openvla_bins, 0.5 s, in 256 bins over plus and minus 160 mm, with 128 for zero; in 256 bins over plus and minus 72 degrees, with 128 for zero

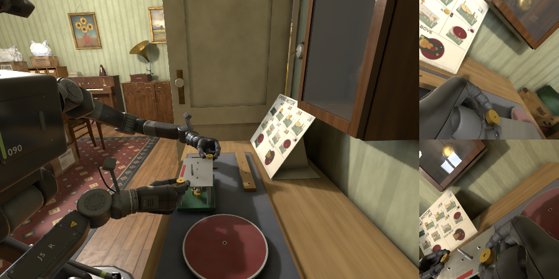R -86 124 601, 39 -15 91, 92 11 -37, 13, tips 14 28 122, 16 68 125, 6 45 63, -10 43 56, -22 41 51. L 0 59 764, 2 53 -85, -100 4 0, 16, tips 15 -25 124, 15 -69 126, 7 -44 74, -10 -40 66, -21 -39 59. Base. Camera 431, -3 -94 -35

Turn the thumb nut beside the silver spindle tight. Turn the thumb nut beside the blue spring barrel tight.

128 128 127 128 120 125 27 129 126 129 128 122 127 127 127 137 128 126 136 128 127 134 128 128 128 128 124 126 0 129 114 125 130 145 124 128 128 127 128 128 126 128 128 127 128 128 128
